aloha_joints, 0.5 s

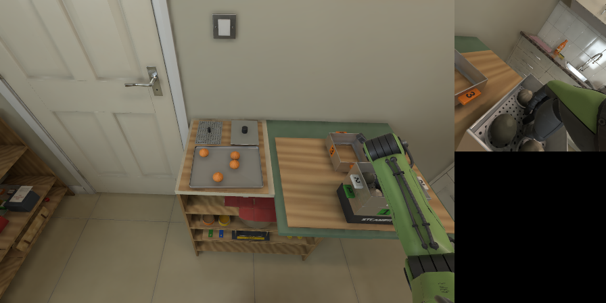R joints 18 42 84 -99 78, 461 -550 151, -4 -5 -100, -1 -100 5, 18, tips 15 30 125, 24 63 125, 6 63 125, -10 40 64. Torso joints 787. Base. Camera 129 -9 741, 67 -8 -74, -11 -99 0
[0.307, 0.730, 1.467, -1.735, 1.354, 0.19, 0.015, 0.030, 0.125, 0.024, 0.063, 0.125, 0.006, 0.063, 0.125, -0.010, 0.040, 0.064, 0.787, 0.000, 0.000, 0.000]

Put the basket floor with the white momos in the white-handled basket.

[0.366, 0.752, 1.502, -1.854, 1.357, 0.19, 0.015, 0.030, 0.125, 0.023, 0.064, 0.125, 0.006, 0.063, 0.125, -0.010, 0.040, 0.065, 0.787, 0.000, 0.000, 0.000]
